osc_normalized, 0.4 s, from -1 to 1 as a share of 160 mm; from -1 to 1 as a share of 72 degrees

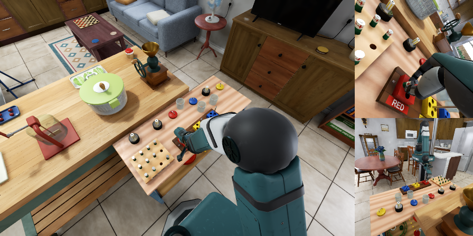R 226 472 64, 20 1 -98, 10 99 3, 3, tips 15 34 124, 16 58 125, 7 45 62. Base. Head 50 57. Camera -15 227 805, 35 42 -84, 77 -64 0

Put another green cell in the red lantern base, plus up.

[-0.006, -0.002, -0.025, 0.000, 0.000, 0.000, 0.86, -0.005, -0.077, 0.015, -0.007, 0.082, 0.021, 0.000, 0.000, 0.000, 0.000, 0.000, 0.000, 0.000, 0.000]
